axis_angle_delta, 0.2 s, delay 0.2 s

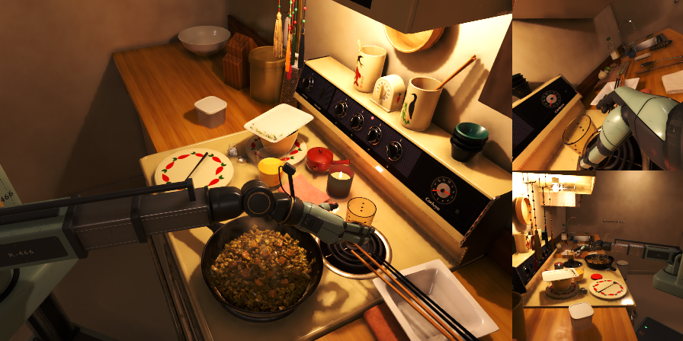R 782 393 1033, 49 72 -48, 83 -56 0, 90, tips 15 -6 124, 24 100 126, 7 99 126, -10 40 66. Camera 782 -243 1676, -26 72 -64, 94 34 0

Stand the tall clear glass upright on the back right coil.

position: -2.9 -4.3 5.5; rotation: 0.29 -0.95 -0.10 0.1; thumb: 0.0 0.0 0.0; index: 0.0 -0.1 0.0; middle: 0.0 0.0 0.0; ring: 0.0 0.0 0.0
